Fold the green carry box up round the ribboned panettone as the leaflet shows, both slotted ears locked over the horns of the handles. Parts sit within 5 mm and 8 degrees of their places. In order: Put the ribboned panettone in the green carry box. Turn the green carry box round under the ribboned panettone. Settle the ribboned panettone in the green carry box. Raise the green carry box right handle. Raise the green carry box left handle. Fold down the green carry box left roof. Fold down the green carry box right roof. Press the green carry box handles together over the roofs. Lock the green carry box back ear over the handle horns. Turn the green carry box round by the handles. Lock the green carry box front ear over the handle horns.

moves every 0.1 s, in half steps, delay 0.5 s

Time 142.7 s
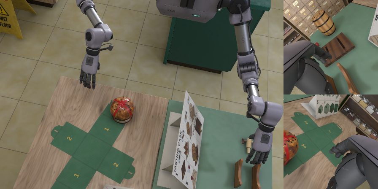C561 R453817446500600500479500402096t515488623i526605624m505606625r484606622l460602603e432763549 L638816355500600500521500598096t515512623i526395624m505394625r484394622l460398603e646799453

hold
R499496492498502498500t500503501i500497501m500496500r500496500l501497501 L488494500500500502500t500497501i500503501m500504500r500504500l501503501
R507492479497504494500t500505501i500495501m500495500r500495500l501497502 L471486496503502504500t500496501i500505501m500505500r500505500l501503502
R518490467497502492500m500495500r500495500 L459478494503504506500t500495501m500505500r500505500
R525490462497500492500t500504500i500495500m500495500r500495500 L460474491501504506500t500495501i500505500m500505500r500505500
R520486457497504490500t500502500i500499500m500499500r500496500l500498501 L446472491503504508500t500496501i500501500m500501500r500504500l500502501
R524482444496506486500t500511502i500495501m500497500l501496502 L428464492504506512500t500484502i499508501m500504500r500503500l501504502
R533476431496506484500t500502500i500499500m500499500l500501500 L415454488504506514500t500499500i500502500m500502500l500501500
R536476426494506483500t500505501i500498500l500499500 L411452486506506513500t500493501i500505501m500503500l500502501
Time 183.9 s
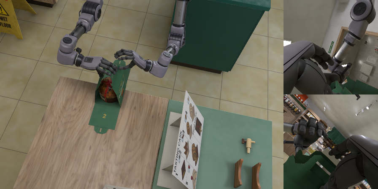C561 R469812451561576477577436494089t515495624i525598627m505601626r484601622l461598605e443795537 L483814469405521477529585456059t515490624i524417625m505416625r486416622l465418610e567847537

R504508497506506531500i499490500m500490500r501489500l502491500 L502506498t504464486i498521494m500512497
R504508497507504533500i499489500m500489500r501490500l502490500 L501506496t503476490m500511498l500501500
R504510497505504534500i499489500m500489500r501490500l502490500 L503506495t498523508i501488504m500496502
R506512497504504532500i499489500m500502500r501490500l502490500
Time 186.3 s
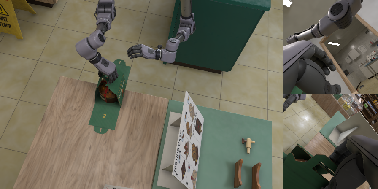C561 R470820450497599486598500481046t515502626i522563625m505564625r488561622l469562609e463790533 L499842504413548495548587501030t515476625i522431626m505431625r487431622l467430609e588857574

R502506498l500499500
R500506500t501503500i500499500m500499500r500499500
Rm500499500r500499500l500499500
Rt500503500m500499500l500499500
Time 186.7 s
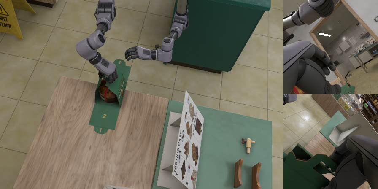C561 R470821450497599486598500481044t515503626i522562625m505563625r488559622l469560609e463791533 L495859513421561498561579502030t515476625i522431626m505431625r487431622l467430609e577858586

Rt500503500i500497500m500498500r500498500l500498500 L500500500
hold
Rt500504500i500497499m500498500r500498500l500498500
Rt501505500i500497499m500498500r500498500l500498500
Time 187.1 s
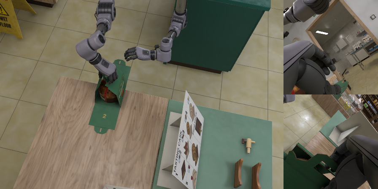C561 R470822450497599486598500481043t515504625i522561625m505562625r488558622l469560609e463791533 L495861513422563499563578501030t515476625i522431626m505431625r487431622l467430609e576858586

Ri500497499m500498500r500498500l500498500
Rt501506500i500495500m500497500r500497500l501497500
Rt500507500i500494500m500496500r500496500l501497500
Rt500510499i499491499m500493500r501494500l501494500
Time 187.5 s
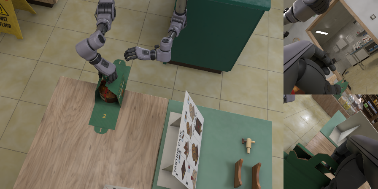C561 R470822450497599486598500481040t515505625i522560625m505560625r488557622l470558609e463791533 L495861513422563499563578501030t515476625i522431626m505431625r487431622l467430609e575858586

Rt501511499i499490498m500492499r501494500l501494500
Rt501512499i499489498m500492499r500498499
Rt501511499i499491498m500492499r500497499
Rt501511499i499491497m500493499
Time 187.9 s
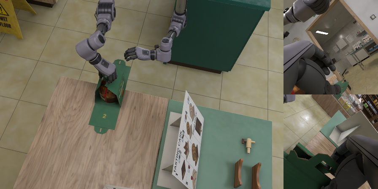C561 R470822450497599486598500481037t515507625i521558625m505558625r489554622l470555609e463791533 L495861513422563499563578501030t515476625i522431626m505431625r487431622l467430609e575858586

Rt500509499r500499500
Rt500509500m500495498r500499500
Rt500508499
Rt500508499
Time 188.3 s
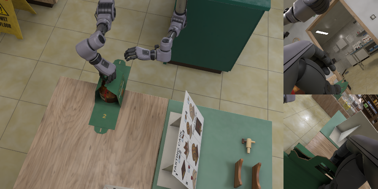C561 R470822450497599486598500481024t515513624i521552626m505551625r489549622l472549610e463792533 L495861514422563499563578501030t515476625i522431626m505431625r487431622l467430609e575858586

Rt500508499
Rr500499500
hold
Rt500504500i500497499
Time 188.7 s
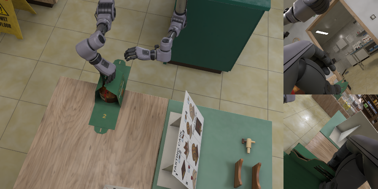C561 R470822450497599486598500481014t515518624i520547624m505547626r489548621l472548610e463792533 L495861514422563499563578501030t515476625i522431626m505431625r487431622l467430609e575858586

Rm500497498
Rt500502500i500498500m500498499
hold
Rm500499499
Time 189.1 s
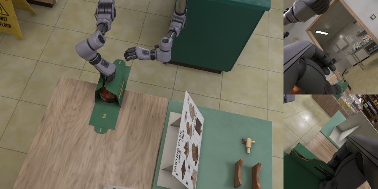C561 R470822450497599486598500481011t515520624i520547624m505547626r489547622l472548610e463792534 L495861514422563499563578501030t515476625i522431626m505431625r487431622l467430609e575858586

Rt500502499i500499500
R502500500i500501500r500501500
R508498497t500502500m500499500
R512498496
R514496498i500499500
R512498498
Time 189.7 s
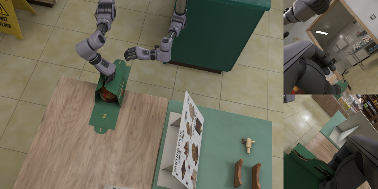C561 R470822450497599486598500481012t515519625i520546624m505546625r489546622l472548610e463792533 L495861514422563499563578501030t515476625i522431626m505431625r487431622l467430609e575858586

R510498499
hold
hold
hold
